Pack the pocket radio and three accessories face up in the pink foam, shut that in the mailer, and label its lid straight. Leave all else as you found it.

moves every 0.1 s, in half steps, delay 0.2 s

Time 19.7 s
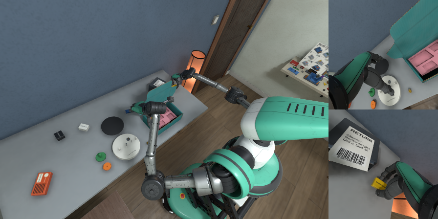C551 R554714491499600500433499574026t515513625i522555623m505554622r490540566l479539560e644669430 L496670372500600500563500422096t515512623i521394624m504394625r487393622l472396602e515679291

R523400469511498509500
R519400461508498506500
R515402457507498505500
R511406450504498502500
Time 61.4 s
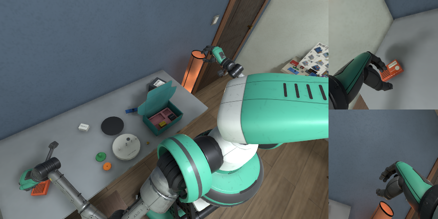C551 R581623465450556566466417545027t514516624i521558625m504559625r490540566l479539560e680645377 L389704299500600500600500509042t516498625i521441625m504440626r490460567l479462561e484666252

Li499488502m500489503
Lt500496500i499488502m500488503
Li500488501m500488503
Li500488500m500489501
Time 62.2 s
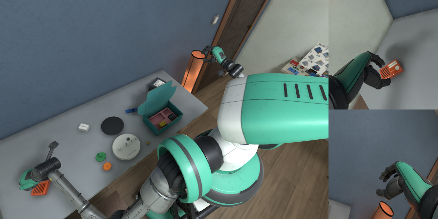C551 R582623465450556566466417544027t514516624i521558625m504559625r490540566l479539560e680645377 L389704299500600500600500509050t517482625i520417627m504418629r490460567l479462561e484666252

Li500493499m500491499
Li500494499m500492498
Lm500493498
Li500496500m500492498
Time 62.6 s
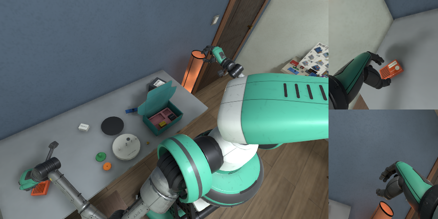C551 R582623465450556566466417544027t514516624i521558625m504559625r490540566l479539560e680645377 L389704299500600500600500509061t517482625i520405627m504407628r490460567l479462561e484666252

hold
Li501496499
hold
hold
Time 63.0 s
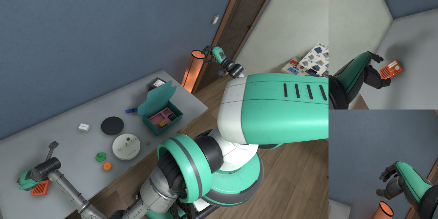C551 R582623465450556566466417544027t514516624i521558625m504559625r490540566l479539560e680645377 L389704299500600500600500509069t517482625i520399626m504397626r490460567l479462561e484666252

hold
hold
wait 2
L492520502
L487542505499498498500
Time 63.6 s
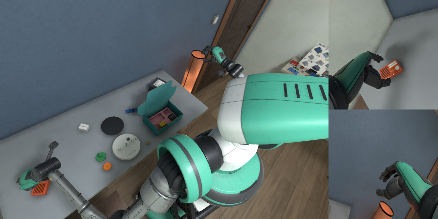C551 R582623465450556566466417544027t514516624i521558625m504559625r490540566l479539560e680645377 L389704299500600500600500509070t517482625i521397625m504396625r490460567l479462561e484666252

L488544504
L495534503
L498528501
L500524500
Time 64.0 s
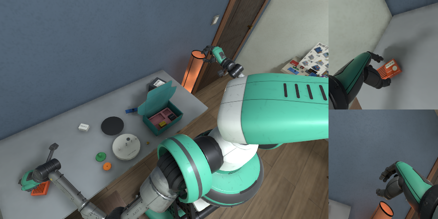C551 R581623465450556566466417544027t514516624i521558625m504559625r490540566l479539560e680645377 L387711300501600500600499509070t517482625i521397625m504396625r490460567l479462561e483666254

L502524499
L502522499
L500514500
Le496496497
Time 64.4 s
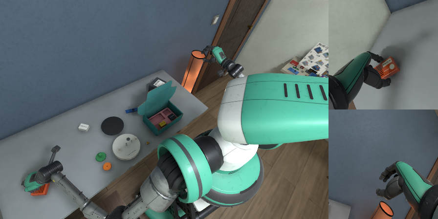C551 R582623465450556566466417544027t514516624i521558625m504559625r490540566l479539560e680645377 L387717300501600500600499509070t517482625i521397625m504396625r490460567l479462561e483668255

hold
hold
Li500495498m500507500
Lt502485500i500496499m500512501
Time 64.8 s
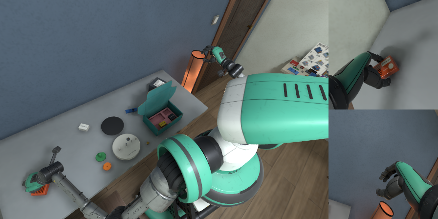C551 R582623465450556566466417544027t514516624i521558625m504559625r490540566l479539560e680645377 L387718300501600500600500509070t517482625i521397625m504396625r490460567l479462561e483668255

Lm500511501
R500500500 Lt501488500m500508500
Lt501491498i500501500m500508499
Lt500491498i500502501m500509499
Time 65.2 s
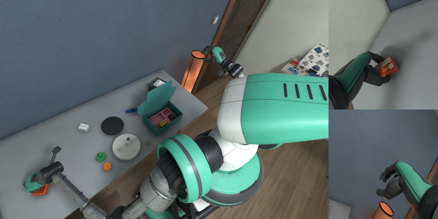C551 R582623465450556566466417544027t514516624i521558625m504559625r490540566l479539560e680645377 L387718300500600500600500509058t519472625i521394624m504405626r490460567l479462561e483668255

Li500503501
Li500503501
Lt499492498i500501500
Li500501500
hold
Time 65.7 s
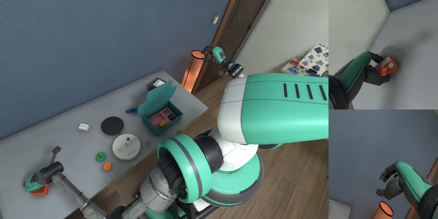C551 R582623465450556566466417544027t514516624i521558625m504559625r490540566l479539560e680645377 L387718300501600500600499509055t519471625i521397625m504406626r490460567l479462561e483668255

hold
Li500504501
hold
Li500504500
Li500503500
Li500503500
Li500505500
Li500507501
hold
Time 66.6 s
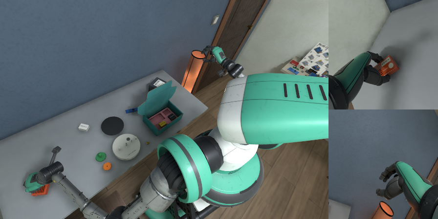C551 R582623465450556566466417544027t514516624i521558625m504559625r490540566l479539560e680645377 L387718300501600500600500509052t519472625i521403626m504406626r490460567l479462561e483668255

Li500507501
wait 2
L500478500
L503458505499502498500t500490498
L513450529498510492500m500506500
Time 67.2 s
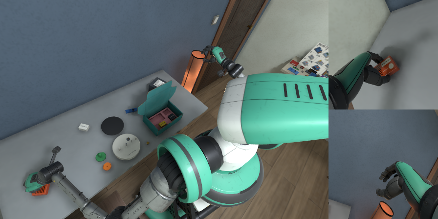C551 R582623465450556566466417544027t514516624i521558625m504559625r490540566l479539560e680645377 L387718300501600500600500509052t519473625i521406626m504407626r490460567l479462561e483668255

L526454556499518485500
L540458574499522480500
L553464578497524477500
L563464576498524479500
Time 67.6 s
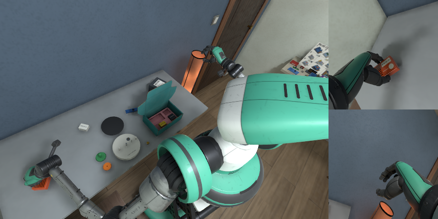C551 R582623465450556566466417544027t514516624i521558625m504559625r490540566l479539560e680645377 L390709306506600499600494503052t519473626i521406626m503407626r490460567l479462561e480665255

L570466572497524481500e482488514
L577466567498522483500e483490511
L580466560496520484500
L584468556497518486500
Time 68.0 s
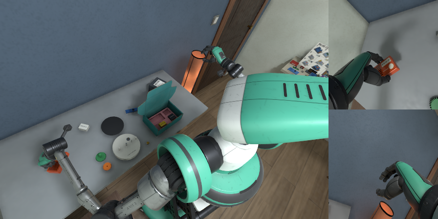C551 R581623465450556566466417545027t514516624i521558625m504559625r490540566l479539560e680645377 L404702322521598495597479485052t519473626i521406626m503407626r490460567l479462561e475663259

L588468554496518488500
L590470553497518490500
L591470550498516492500
L593472547498514492500
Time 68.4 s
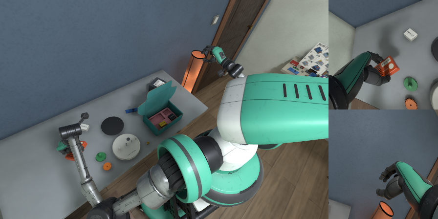C551 R581623465450556566466417544027t514516624i521558625m504559625r490540566l479539560e680646377 L422695335529595488591469473052t519473626i521406626m503407626r490460567l479462561e473662262

L594472544497514495500e486488516
L596472543497514495500e470462506
L598474542498514496500e459446507
L599478540498514496500e459448516
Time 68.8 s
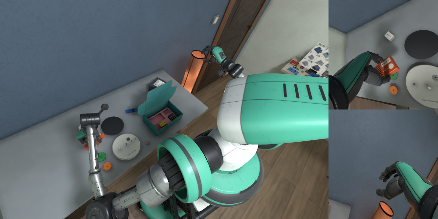C551 R582623465450556566466417545027t514516624i521558625m504559625r490540566l479539560e680645377 L442689345531594483586465463052t519473626i521406626m503407626r490460567l479462561e471662266

L599478540499514498500e464456530
L599478540502512499500e473470543
L600482539502512499500e481484555
L601484540503512501500e486496565
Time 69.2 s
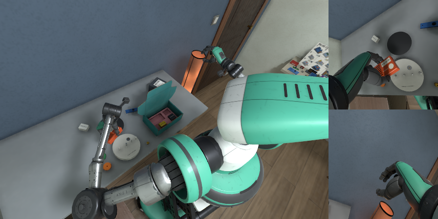C551 R582623465450556566466417545027t514516624i521558625m504559625r490540566l479539560e680645377 L463684353530593478581463455052t519473626i521406626m503407626r490460567l479462561e463651270

L601486540503512501500e492500576
L601490540504512503500e498502584
L601492540505512504500e502498589
L600498543506512508500e508494595
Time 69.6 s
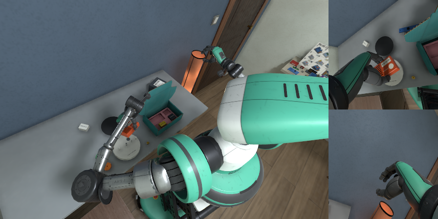C551 R582623465450556566466417545027t514516624i521558625m504559625r490540566l479539560e680646377 L485681362526594476577465447052t519473626i521406626m503407626r490460567l479462561e459649284

L599502544507512510500e512488599
L596510548508512512500e518482601
L592520552511514512500e526476599
L583532557514514515500e532470594
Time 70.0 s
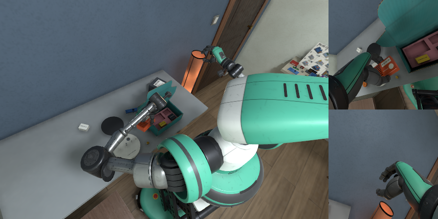C551 R582623465450556566466417545027t514516624i521558625m504559625r490540566l479539560e680645377 L506680372518596478574472439052t519473626i521406626m503407626r490460567l479462561e461648305

L570544559517514516500e540480583
L550558562519514520500e541502562
L533568564522512520500e541518544
L512568559522510518500e531520525
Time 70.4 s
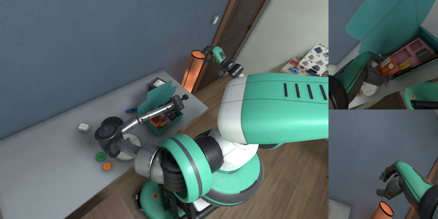C551 R582623465450556566466417545027t514516624i521558625m504559625r490540566l479539560e680645377 L523687384504599486570487430052t519473626i521406626m503407626r490460567l479462561e468643326

L498564548519510515500e519518511
L491546531513506509500e511512504
L495524516509502504500
L496510506
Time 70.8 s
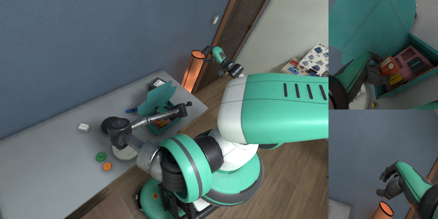C551 R582623465450556566466417545027t514516624i521558625m504559625r490540566l479539560e680645377 L526702398489599500564507424052t519473626i521406626m503407626r490460567l479462561e475646333

hold
L500500500
hold
hold
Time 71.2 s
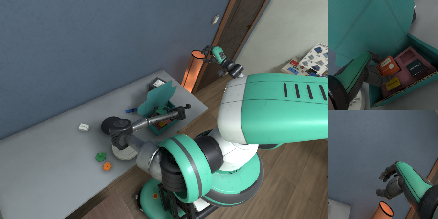C551 R582623465450556566466417544027t514516624i521558625m504559625r490540566l479539560e680645377 L525706400487599504563511423052t519473626i521406626m503407626r490460567l479462561e476647333

L496506500500502500500
L489514501500504500500
L487518502501504502500
L489518501501504502500
L494514501
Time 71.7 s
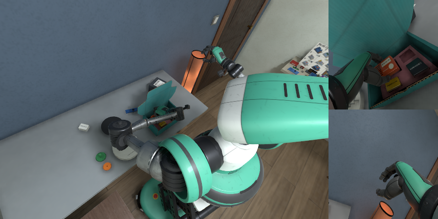C551 R582623465450556566466417545027t514516624i521558625m504559625r490540566l479539560e680645377 L524708401487599504562511422052t519473626i521406626m503407626r490460567l479462561e476648333

L496510502500502500500
L500508500
L500508500
L504504498
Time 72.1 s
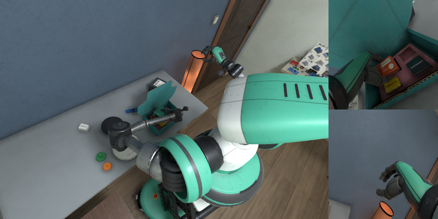C551 R582623465450556566466417545027t514516624i521558625m504559625r490540566l479539560e680645377 L523711401487599504560512421052t519473626i521406626m503407626r490460567l479462561e475649331

L505502497
L508498498
L508498498
L508498498
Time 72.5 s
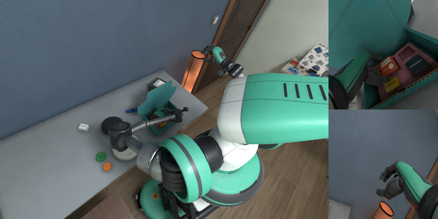C551 R582623465450556566466417544027t514516624i521558625m504559625r490540566l479539560e680645377 L523712401487599505560512421052t519473626i521406626m503407626r490460567l479462561e476649331

L506500499499500498500
L500502500499500494500
L496502502496500488500
L494502501495500485500
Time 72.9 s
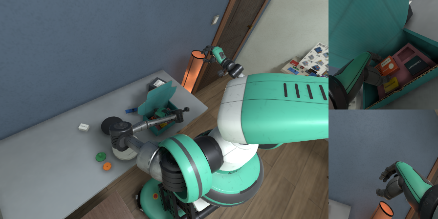C551 R582623465450556566466417545027t514516624i521558625m504559625r490540566l479539560e680645377 L525712401488599504560511421052t519473626i521406626m503407626r490460567l479462561e476650332

L494502501495502487500
L496502502497502490500
L498502501
L498502501498498496500
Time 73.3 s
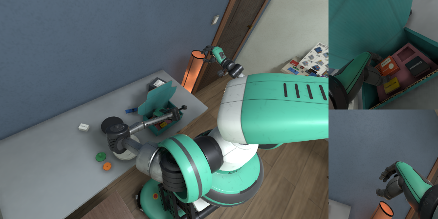C551 R582623465450556566466417544027t514516624i521558625m504559625r490540566l479539560e680645377 L524713401498600501560502420052t519473626i521406626m503407626r490460567l479462561e474650329

L498504501
L500502500499500498500
hold
hold
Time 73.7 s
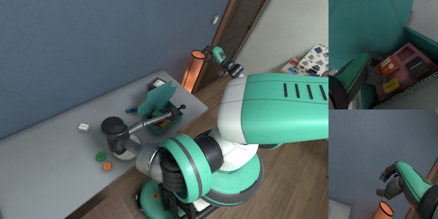C551 R582623465450556566466417545027t514516624i521558625m504559625r490540566l479539560e680645377 L524714401500600500561500421052t519473626i521406626m503407626r490460567l479462561e473650328

hold
Lt499500500i500498500m500491500
Lt500499500i500499500m500488499
Lt501500500m500488499
Lt501500500i500501501m500497500
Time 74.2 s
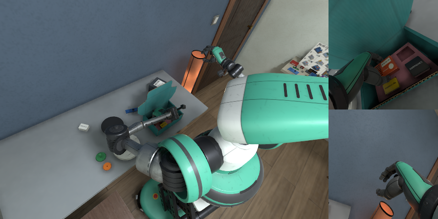C551 R582623465450556566466417544027t514516624i521558625m504559625r490540566l479539560e680645377 L524714401501600500561499420053t519473626i521406626m503406626r490460567l479462561e473650328

Li499502501m500504501
Lm500506501
Li499500500m500505500
Lt500499500i500498500
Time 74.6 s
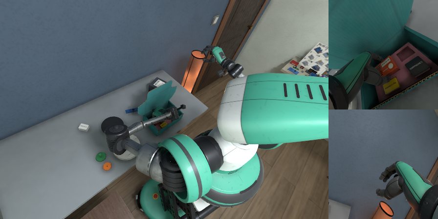C551 R582623465450556566466417544027t514516624i521558625m504559625r490540566l479539560e680645377 L524714401501600500561499421058t519474626i521404626m503397626r490460567l479462561e473650328

Li501496499
Li502497499
Li501499500
Li500501500
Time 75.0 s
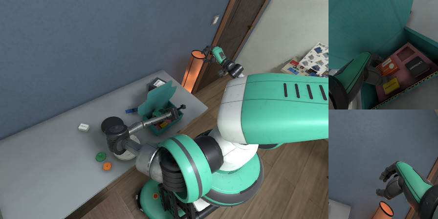C551 R582623465450556566466417544027t514516624i521558625m504559625r490540566l479539560e680645377 L524714401501600500561499420056t519474626i521402626m503402626r490460567l479462561e473650328

L500498500
L499486498
L503468496e493484504
L508444489e490474507
L513424478497500499500
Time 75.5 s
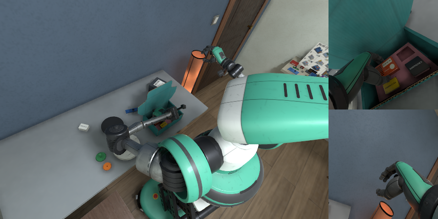C551 R582623465450556566466417545027t514516624i521558625m504559625r490540566l479539560e680645377 L524713401501600500561499420056t519473626i522402626m503402626r490460567l479462561e473650328

L510414461494504496500
L502412447488506495500m501499500
L492412441485508492500e467460474
L484412438481510489500i499499500e464456469
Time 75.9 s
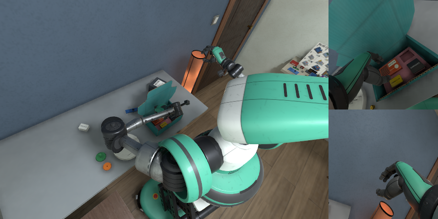C551 R582623465450556566466417545027t514516624i521558625m504559625r490540566l479539560e680645377 L526698396502600498560497420056t519473626i522402626m503402626r490460567l479462561e470644328

L475412441479512490500e462456461
L464414447479516490500
L448416459480520492500
L434424471481522494500
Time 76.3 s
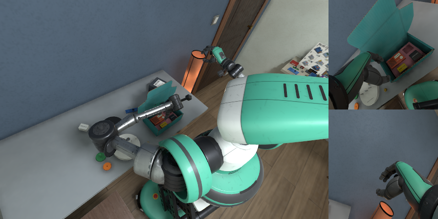C551 R582623465450556566466417545027t514516624i521558625m504559625r490540566l479539560e680646377 L524679383508599486554484417057t519473626i521401626m504401626r490460567l479462561e462635321

L419436487482524496500
L407448502485526497500
L400466515490528498500
L396480524494526501500
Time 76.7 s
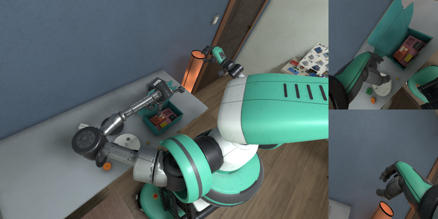C551 R582623465450556566466417544027t514516624i521558625m504559625r490540566l479539560e680645377 L510663375509596472539471413057t519473626i521401626m504401626r490460567l479462561e456627309

L396494530497524504500
L398504534502524504500
L400514533502524504500
L400520533504522503500e498500487
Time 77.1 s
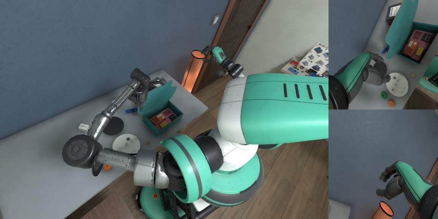C551 R582623465450556566466417544027t514516624i521558625m504559625r490540566l479539560e680645377 L488657380503594465521465409057t519473626i521401626m504401626r490460567l479462561e453625301

L400528533506522504500e499500494
L402534532509520504500
L404540528511520504500
L404544524511520504500
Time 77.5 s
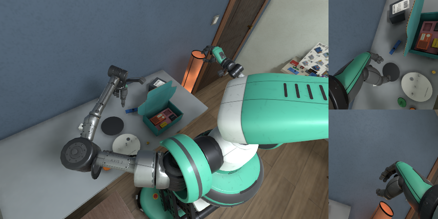C551 R582623465450556566466417544027t514516624i521558625m504559625r490540566l479539560e680645377 L465661387496594467506468406057t519473626i521401626m504401626r490460567l479462561e453625299

L406548519511518504500
L408554513513518503500
L410558503514516502500
L411562496516514501500
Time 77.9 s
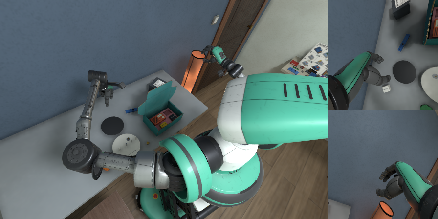C551 R582623465450556566466417544027t514516624i521558625m504559625r490540566l479539560e680645377 L444671392490596475492474404057t519473626i521401626m504401626r490460567l479462561e454628299

L416568484516514501500
L421570473516514501500
L427572458516510501500
L434570450518508500500e502518472
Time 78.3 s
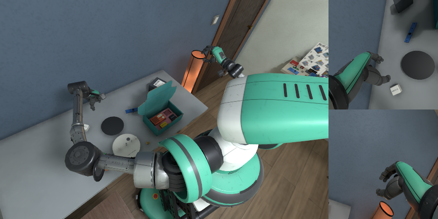C551 R582623465450556566466417544027t514516624i521558625m504559625r490540566l479539560e680645377 L424684392488598487481484403057t519473626i521401626m504401626r490460567l479462561e454633298

L446564442515506499500
L459554442513504498500
L476536458509502500500
L489518479
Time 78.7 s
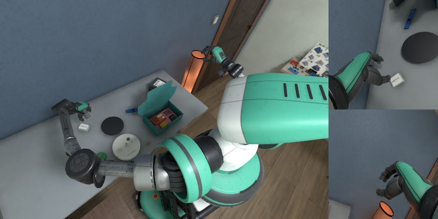C551 R581623465450556566466417544027t514516624i521558625m504559625r490540566l479539560e680645377 L410699382488599499474496403057t519473626i521401626m504401626r490460567l479462561e455637293

L495508491
L498502496500500500500
L500500500
hold
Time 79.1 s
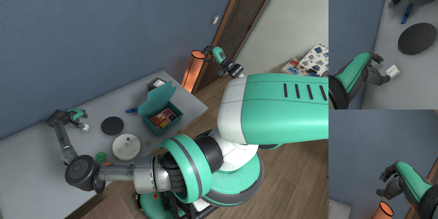C551 R582623465450556566466417544027t514516624i521558625m504559625r490540566l479539560e680645377 L407704376488599503474500404057t519473626i521401626m504401626r490460567l479462561e455639289

hold
L501522497500494500500
L500542496500488500500
L500544496500490500500
L500532500
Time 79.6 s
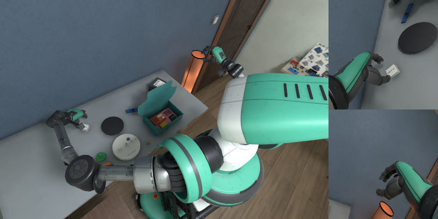C551 R582623465450556566466417544027t514516624i521558625m504559625r490540566l479539560e680645377 L407705376488599503474500403057t519473626i521401626m504401626r490460567l479462561e455639289

L500526500
L500524500
L502524499
L503524501
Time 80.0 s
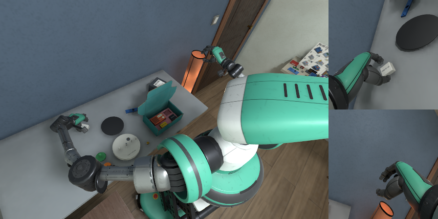C551 R582623465450556566466417544027t514516624i521558625m504559625r490540566l479539560e680645377 L407714375488599503479500402057t519473626i521401626m504401626r490460567l479462561e457643290

L500514500
hold
hold
Lt500489498i501499499m500505500
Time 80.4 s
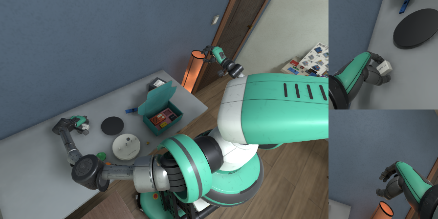C551 R582623465450556566466417544027t514516624i521558625m504559625r490540566l479539560e680645377 L407719375488599503479500402057t519473626i521401626m504401626r490460567l479462561e458645292

Li501506501m499506500
Lt500489498m499506500
Lt501489497i500506501m500506500
Lt501491498i500505501m500506500
Lt501493498m500506499
